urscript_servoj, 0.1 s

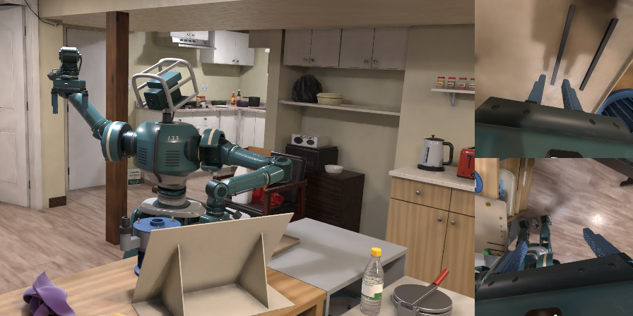R joints -1 135 41 97 -36 112 -145, 297 -292 467, 0 0 -100, 0 -100 0, 110. L joints 77 68 -89 112 -98 81 107, 410 316 41, 1 -1 -100, 90 -45 1, 32. Torso joints 406. Base. Camera 1947 684 652, -97 -19 -18, -20 98 5
servoj([-0.0127, 2.3499, 0.7138, 1.6849, -0.6292, 1.9531, -2.5232]) # right
rq_move(0) # right
servoj([1.3494, 1.1911, -1.5454, 1.9463, -1.7082, 1.4200, 1.8718]) # left
rq_move(180) # left
set_torso([0.406])
set_base([0.000, 0.000, 0.0000])

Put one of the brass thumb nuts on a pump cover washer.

servoj([1.3434, 1.1896, -1.5479, 1.9439, -1.7134, 1.4130, 1.8721]) # left
